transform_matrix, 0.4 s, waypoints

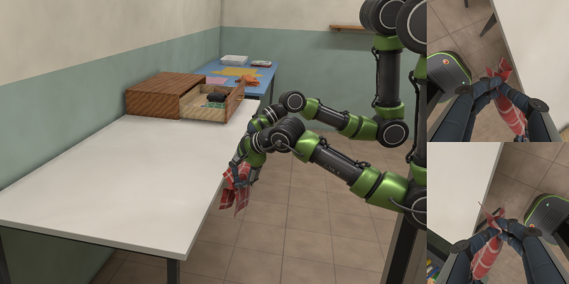R 439 -106 144, 28 14 -95, -84 -45 -31, 0, tips 0 -7 146, 12 6 147, -12 5 147. L 439 80 145, 28 -16 -95, 81 -49 32, 0, tips 0 10 145, 12 -2 145, -12 -2 147. Base. Camera 312 1011 642, 20 -91 -37, -97 -23 3
right matrix: 0.469 -0.839 0.276 0.439 -0.883 -0.447 0.141 -0.106 0.005 -0.310 -0.951 0.144; gripper: 0.000; thumb: 0.000 -0.007 0.146; index: 0.012 0.006 0.147; middle: -0.012 0.005 0.147
left matrix: 0.513 0.813 0.277 0.439 0.858 -0.488 -0.160 0.080 0.005 0.319 -0.948 0.145; gripper: 0.000; thumb: 0.000 0.010 0.145; index: 0.012 -0.002 0.145; middle: -0.012 -0.002 0.147
base: 0.000 0.000 0.000

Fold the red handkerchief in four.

right matrix: 0.469 -0.841 0.270 0.444 -0.883 -0.447 0.141 -0.106 0.002 -0.304 -0.953 0.142; thumb: 0.000 0.004 0.140; index: 0.012 -0.002 0.144; middle: -0.012 -0.003 0.144
left matrix: 0.513 0.815 0.270 0.444 0.858 -0.488 -0.160 0.080 0.002 0.314 -0.949 0.143; thumb: 0.000 0.000 0.140; index: 0.012 0.003 0.143; middle: -0.012 0.007 0.142
base: 0.002 0.000 0.000
